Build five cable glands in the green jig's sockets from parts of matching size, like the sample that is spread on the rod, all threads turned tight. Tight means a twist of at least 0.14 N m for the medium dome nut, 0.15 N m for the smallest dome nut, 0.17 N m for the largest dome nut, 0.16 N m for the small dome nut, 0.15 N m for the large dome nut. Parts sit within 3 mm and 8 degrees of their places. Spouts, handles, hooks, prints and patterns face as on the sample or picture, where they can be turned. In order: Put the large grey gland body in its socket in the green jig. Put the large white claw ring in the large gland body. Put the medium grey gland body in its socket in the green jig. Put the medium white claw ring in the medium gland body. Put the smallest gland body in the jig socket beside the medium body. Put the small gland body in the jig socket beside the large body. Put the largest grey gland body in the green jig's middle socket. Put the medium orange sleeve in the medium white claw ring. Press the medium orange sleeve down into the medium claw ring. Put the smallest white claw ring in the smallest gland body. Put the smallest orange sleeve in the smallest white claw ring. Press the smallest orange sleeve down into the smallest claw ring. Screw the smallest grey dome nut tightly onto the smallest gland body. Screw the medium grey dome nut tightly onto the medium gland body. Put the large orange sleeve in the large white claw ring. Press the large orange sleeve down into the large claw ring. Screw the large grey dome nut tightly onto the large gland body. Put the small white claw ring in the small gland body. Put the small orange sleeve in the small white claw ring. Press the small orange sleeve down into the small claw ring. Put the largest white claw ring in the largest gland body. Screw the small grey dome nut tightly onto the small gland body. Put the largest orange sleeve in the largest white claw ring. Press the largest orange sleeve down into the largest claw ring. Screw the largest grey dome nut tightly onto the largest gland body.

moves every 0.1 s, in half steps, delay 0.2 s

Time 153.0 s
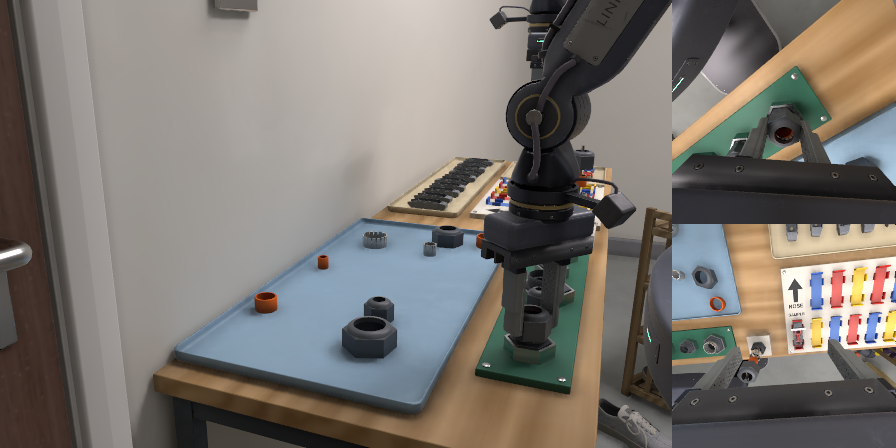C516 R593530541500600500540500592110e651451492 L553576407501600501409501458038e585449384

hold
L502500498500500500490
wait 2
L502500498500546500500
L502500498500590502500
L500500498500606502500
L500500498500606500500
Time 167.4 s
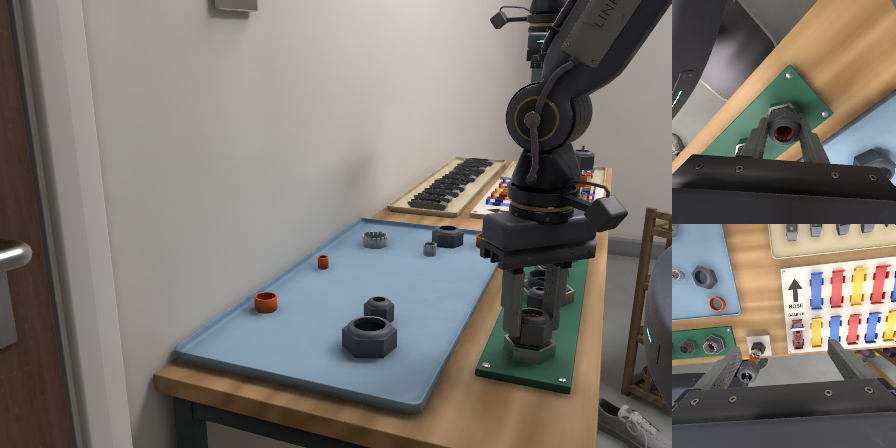C516 R593530541500600500540500592110e651451492 L553576407501600501401501489038e582449382

L500502498500602502500
L500502498500604500500
L500502498500602500500
L500502498502604502500
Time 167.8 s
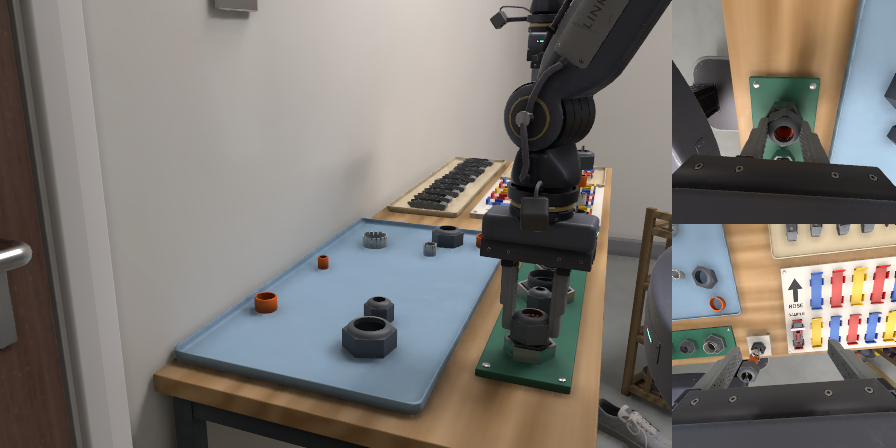C516 R593530541500600500540500592110e651451492 L553576407501600500427500568038e578450376

L500502498502604502500
L500502498500602502500
L500502498500604502500
L500502498502604500500
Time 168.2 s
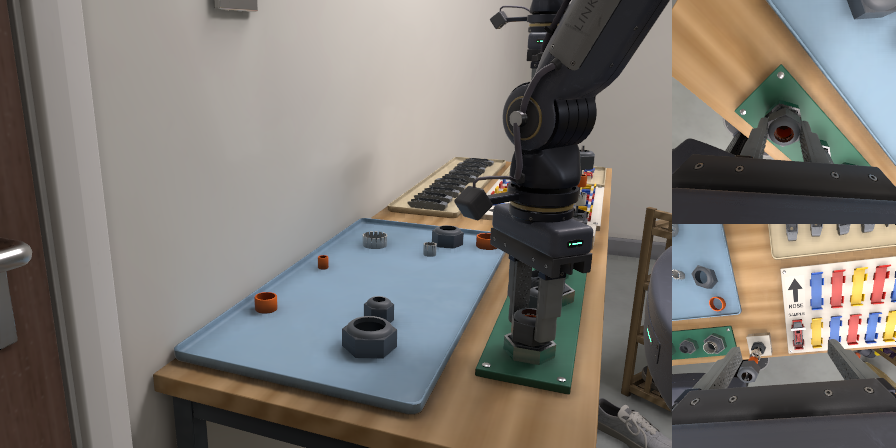C516 R593530541500600500540500592110e651451491 L553576407501600500486500599038e574451371

L500502498502604500500
L500502498500602502500
L500504498500604502500
L500504498502602502500
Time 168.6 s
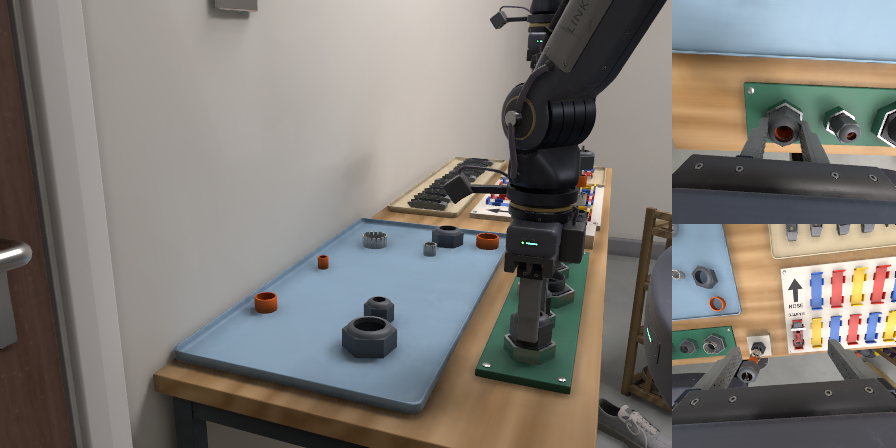C516 R593530541500600500540500592110e651451491 L553576407501600500568500573038e571453367

L500504498502602502500
L500504498502604502500
L500504498500602500500
L500504500500604500500
